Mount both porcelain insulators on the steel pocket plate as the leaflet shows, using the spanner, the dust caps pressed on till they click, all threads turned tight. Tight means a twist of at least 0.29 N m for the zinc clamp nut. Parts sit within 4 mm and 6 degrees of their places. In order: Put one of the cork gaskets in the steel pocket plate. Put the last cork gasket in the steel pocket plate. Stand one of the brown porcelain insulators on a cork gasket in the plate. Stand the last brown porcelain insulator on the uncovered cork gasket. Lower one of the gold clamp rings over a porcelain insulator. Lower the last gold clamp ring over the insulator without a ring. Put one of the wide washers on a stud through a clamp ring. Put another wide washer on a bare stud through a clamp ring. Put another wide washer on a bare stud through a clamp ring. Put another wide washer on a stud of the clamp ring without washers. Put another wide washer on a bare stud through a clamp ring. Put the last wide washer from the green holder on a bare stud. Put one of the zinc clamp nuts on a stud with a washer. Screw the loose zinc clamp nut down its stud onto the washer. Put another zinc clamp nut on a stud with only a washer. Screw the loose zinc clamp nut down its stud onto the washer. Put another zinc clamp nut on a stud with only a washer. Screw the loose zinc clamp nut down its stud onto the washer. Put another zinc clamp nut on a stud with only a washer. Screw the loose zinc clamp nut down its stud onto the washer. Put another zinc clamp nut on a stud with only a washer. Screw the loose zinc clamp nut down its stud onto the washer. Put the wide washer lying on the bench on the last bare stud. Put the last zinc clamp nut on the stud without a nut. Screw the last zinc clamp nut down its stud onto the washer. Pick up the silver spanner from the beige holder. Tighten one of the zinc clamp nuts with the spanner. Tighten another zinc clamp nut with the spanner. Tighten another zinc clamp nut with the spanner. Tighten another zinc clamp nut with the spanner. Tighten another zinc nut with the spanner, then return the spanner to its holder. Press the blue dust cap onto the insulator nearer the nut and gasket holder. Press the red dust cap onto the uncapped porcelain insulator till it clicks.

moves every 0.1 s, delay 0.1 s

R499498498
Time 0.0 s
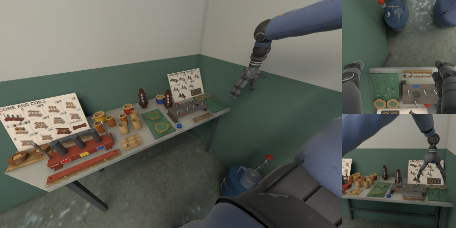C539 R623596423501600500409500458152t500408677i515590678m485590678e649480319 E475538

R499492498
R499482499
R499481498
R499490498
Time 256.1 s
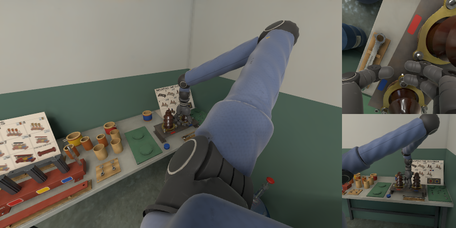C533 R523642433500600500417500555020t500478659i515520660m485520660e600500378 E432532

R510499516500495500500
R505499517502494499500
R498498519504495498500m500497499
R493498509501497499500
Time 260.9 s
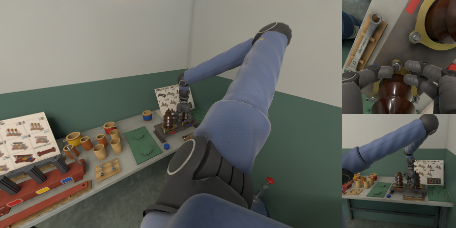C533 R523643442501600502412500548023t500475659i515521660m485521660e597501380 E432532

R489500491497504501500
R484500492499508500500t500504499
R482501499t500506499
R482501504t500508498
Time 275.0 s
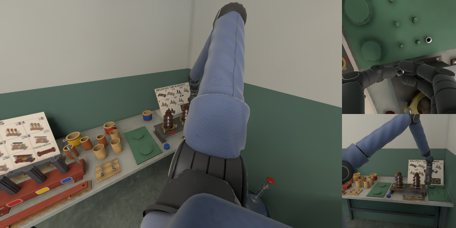C533 R547644480500600500552500415005t500484659i515508659m485515661e553481391 E432532

R483490489500452501500
R483490489500452501500
R483490488501453500500
R482490488501453500500
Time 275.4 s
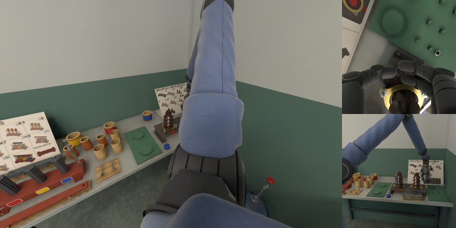C533 R539640475500600500596500472005t500484659i515508659m485515661e537473389 E432532

R482489488500452501500
R483490488499452501500
R484491488500452500500
R483491489500453500500
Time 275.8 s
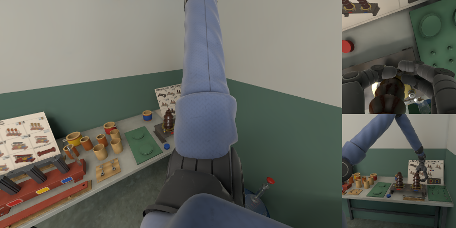C533 R531637471500600500589499545005t500484659i515508659m485515661e520468387 E432532

R484490489500455501500
R488492491499465501500
R492495494499477501500
R496497497500489501500
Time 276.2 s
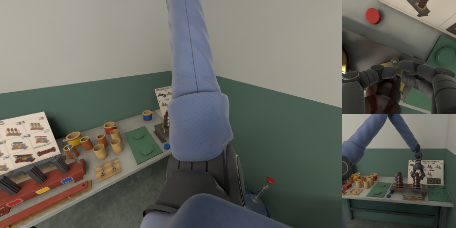C533 R526634468500600500556500583005t500484659i515508659m485515661e508466385 E432532

hold
hold
R501498498500500500500
hold
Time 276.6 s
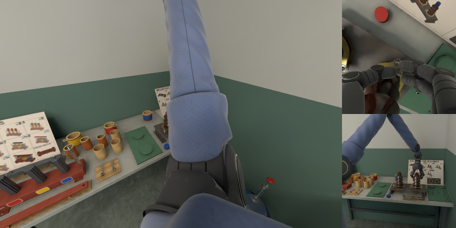C533 R525634467500600500551500586005t500484659i515508659m485515661e507466384 E432532

Rm500494497
R500501498
R500503498
R500504498
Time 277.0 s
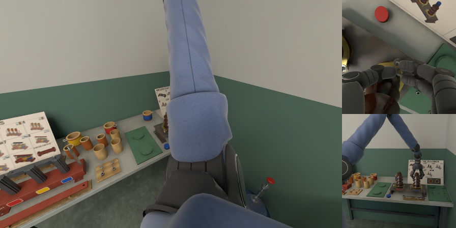C533 R525635467500600500551500586005t500484659i515508659m485515661e508467385 E432532

R500503498
R500503497
R500504497
R500504497
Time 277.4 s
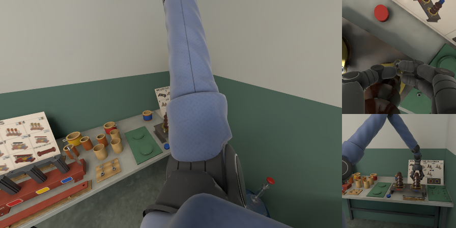C533 R525637467500600500551500586005t500484659i515508659m485515661e508468386 E432532

R500503498
R500503498
R500504499
R501504499
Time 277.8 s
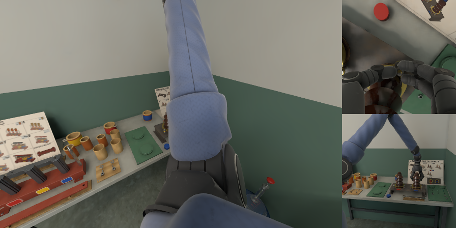C533 R525639466500600500551500586005t500484659i515508659m485515661e507469387 E432532

R501504498
R501504498
R501504498
R500504499
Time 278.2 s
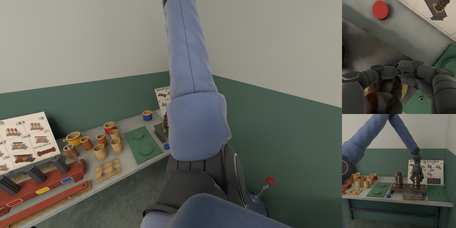C533 R525642466500600500551500586003t500484659i515508659m485511659e508471388 E432532

R501498499t500504498i500499500m500499500
hold
hold
hold
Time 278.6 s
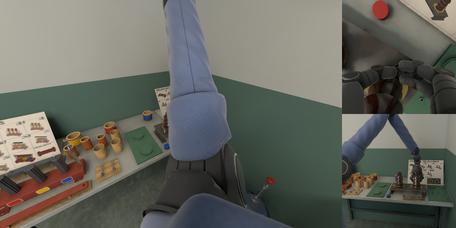C533 R525642466500600500551500586003t500484658i515508659m485512659e508470388 E432532

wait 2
R501499499500507500500
R501499499500515500500
R501498499500518500500
R501498499500517500500
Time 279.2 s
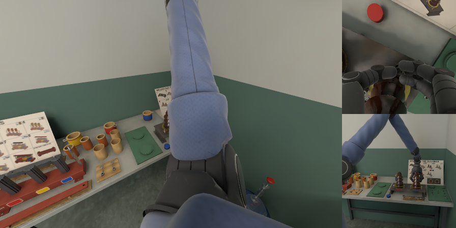C533 R525642466500600500565500576003t500484658i515508659m485512659e511470388 E432532

R501497499500510500500
R501496499
R501496499
hold
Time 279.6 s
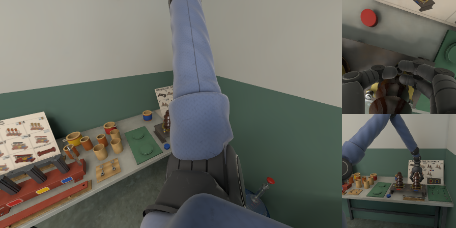C533 R525641466500600500572500570003t500485658i515508660m485512659e513469388 E432532

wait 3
R501496499
R501494499
R501493499501495500500
R502493499501489500500
R502493499500486500500i500498500
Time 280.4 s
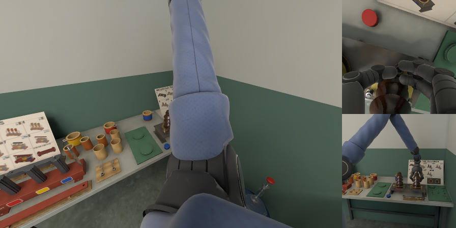C533 R525640466500600500566500575000t500487657i515508659m485511659e511468387 E432532

R501495499500485500500t500502500m500499500
R500497499500488501500t500502502i500499501m500498501
R500498499500494501500t500503502i500500501m500496501
Rt500504501
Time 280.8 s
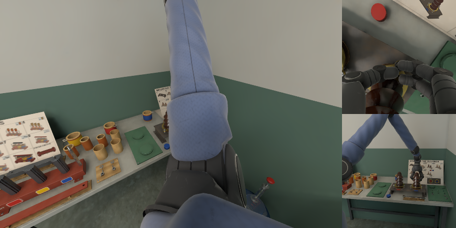C533 R525639466499600500553500585000t500489658i515506660m485509660e509468386 E432532

Rt500501499i500499499m500499499
R500499498t500502498i500498499m500499499
R500501499500499500500m500499499
R501503499t500502499i500498499
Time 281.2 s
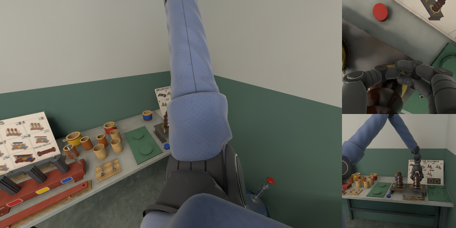C533 R525639466499600500552500585000t500491657i515506659m485507659e509469387 E432532

R501504499500498500500
R500504498
R501498498500500500500t500500501
Rt500501500
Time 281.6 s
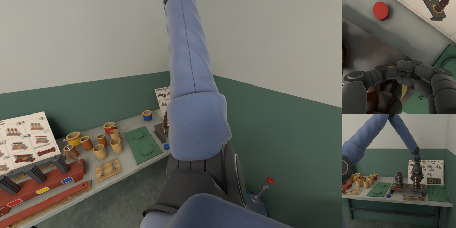C533 R525641466499600500551500586000t500492657i515505659m485507659e508470388 E432532

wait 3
R500498499
hold
R500499499
hold
R500500499
hold
R500500498
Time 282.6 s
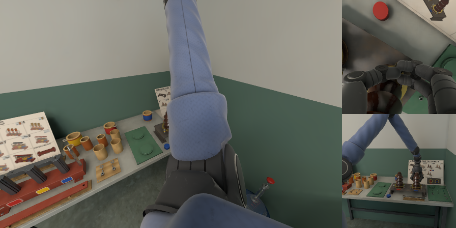C533 R525641466499600500551500586000t500492657i515505659m485507659e508470388 E432532

R500500497
R501500497
hold
R502499498
R503500499
R502500500
hold
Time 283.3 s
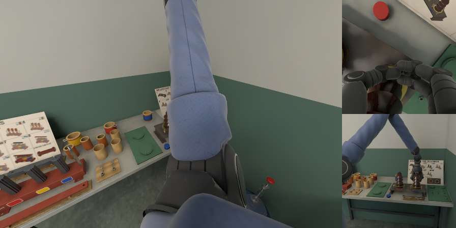C533 R525641466499600500551500586000t500492657i515505659m485507659e509470388 E432532

R501500500
R500500499
hold
R500499498
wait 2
R501499498500502500500
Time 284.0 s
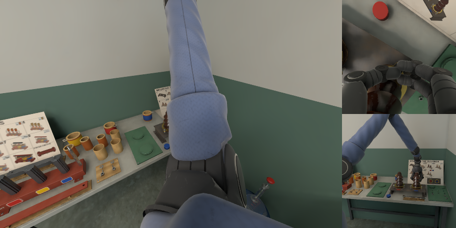C533 R525641466499600500551500586000t500492657i515505659m485507659e509470388 E432532

R501500498501509499500
R501500498501515499500
R500499498500517500500
R501499498500517500500
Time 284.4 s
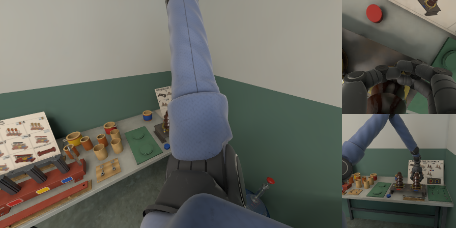C533 R525641466500600500569500573000t500492657i515505659m485507659e512469387 E432532

R501500499500518500500
R500500499500516500500
R500500499501508500500
hold
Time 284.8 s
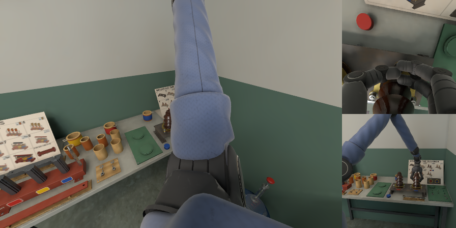C533 R525641466500600501580499560000t500492657i515505659m485507659e515469387 E432532

hold
R500497499
R500495499
hold
hold
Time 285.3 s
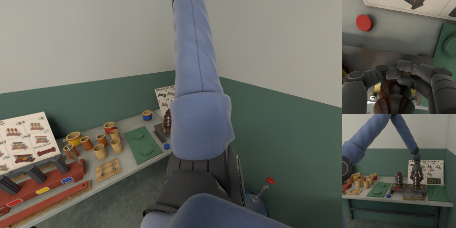C533 R525640466500600501580499560000t500492657i515505659m485507659e515468386 E432532

hold
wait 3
Rt500499500i500500501
R501497498i500500501
R502497498i500499500m500500501
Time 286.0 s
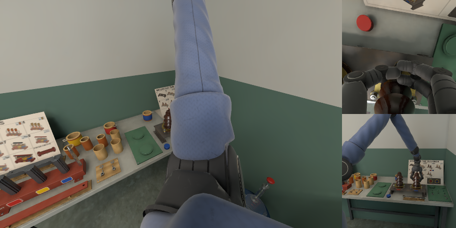C533 R525640466500600501580499560000t500491657i515505660m485507659e515468386 E432532

Rt500501500i500499499m500499500
Rt500502500
Ri500499499
Rt500500501i500501500m500501500
Rt500496500i500504500m500504500
Rt500490501i500510500m500510501
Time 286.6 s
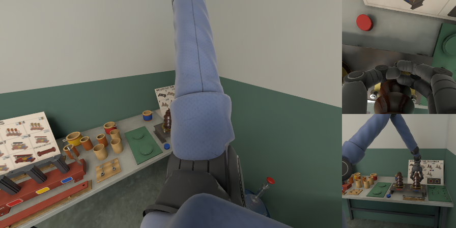C533 R525640466500600501580499560000t500491658i515506660m485508659e516468386 E432532

Rt500487501i500514501m500512501
Ri500511501m500510501
Rt500495500
hold
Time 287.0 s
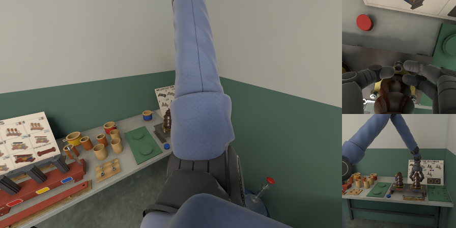C533 R525640466500600501580499560018t500479659i515519661m485520660e516468386 E432532

hold
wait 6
R500501499
R499503499499500500500
R500504499
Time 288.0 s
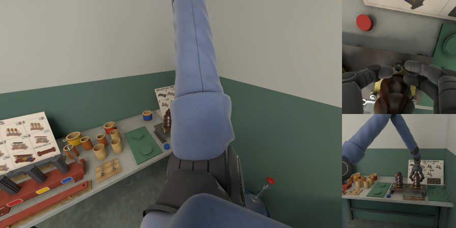C533 R525641466500600500580500560020t500478659i515520661m485520660e516469387 E432532

R500503500
R500501499500500501500
hold
hold
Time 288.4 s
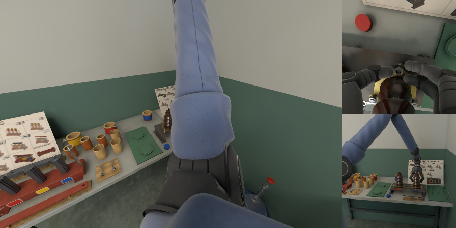C533 R525642466500600499580501560020t500478659i515520661m485520660e516470388 E432532

hold
R506499497498500498500
R511499496497500497500
R507499500500501500500
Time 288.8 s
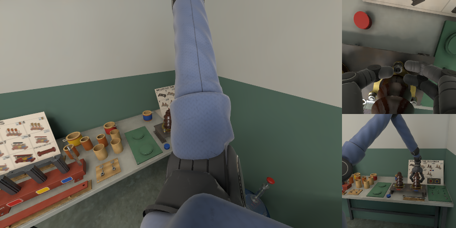C533 R527642466502600497580500559021t500477659i515520661m485520660e515470388 E432532

R500498506503501502500
R499499512
R500499516t500503499
R506500516
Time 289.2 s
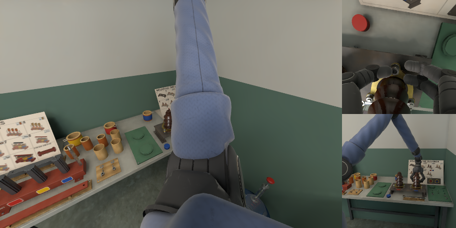C532 R526642470500600499581500559025t500473660i515520661m485520660e517472390 E432532

R511500512t500507498
R506499510t500508497
R495499507t500507498
R479498499501499500500t500502499
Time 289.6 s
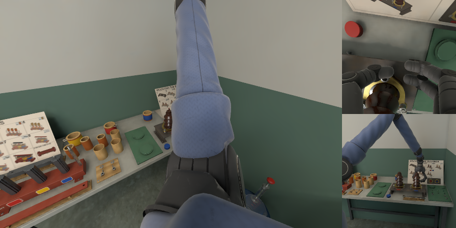C533 R525643475500600499581500559017t500481658i515520661m485520661e517474391 E432532

R469498490t500498501
R475498487
R488498488
R503498490
